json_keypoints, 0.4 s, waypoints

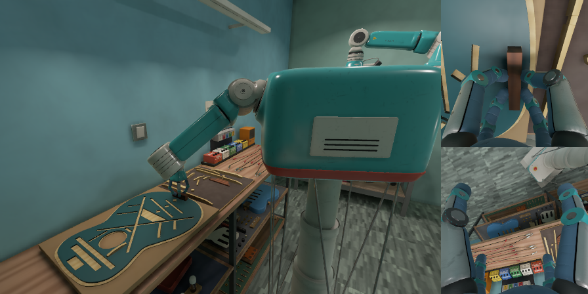R 371 -196 535, 0 0 -100, 0 100 0, 126, tips 0 -73 123, 72 0 123, 0 72 123, -72 0 123. L 192 588 66, 0 2 -100, 94 34 0, 23, tips 0 18 123, 18 0 123, 0 -18 123, -18 0 123. Base. Camera -662 253 556, 95 14 -28, 14 -99 -2
{"right": {"points": [371.5, -196.4, 654.7, 371.0, -269.3, 534.6, 371.2, -123.2, 534.8], "thumb": [0.0, -72.6, 123.2], "index": [72.4, 0.0, 123.3], "middle": [0.0, 72.4, 123.3], "ring": [-72.4, 0.0, 123.3]}, "left": {"points": [192.9, 586.6, 185.7, 212.8, 596.0, 65.7, 172.0, 581.0, 65.7], "thumb": [0.0, 18.4, 122.7], "index": [18.3, 0.0, 123.1], "middle": [0.0, -18.5, 123.0], "ring": [-18.3, 0.0, 123.2]}, "base": [0.0, 0.0, 0.000]}

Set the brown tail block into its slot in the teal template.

{"right": {"points": [370.9, -195.9, 654.8, 370.7, -268.9, 534.7, 370.6, -122.8, 534.9]}, "left": {"points": [193.0, 586.7, 191.7, 216.6, 597.4, 71.7, 168.2, 579.6, 71.7], "thumb": [0.0, 20.7, 123.2], "index": [21.3, 0.0, 123.6], "middle": [0.0, -20.9, 123.4], "ring": [-21.1, 0.0, 123.5]}, "base": [0.6, 0.0, 0.000]}
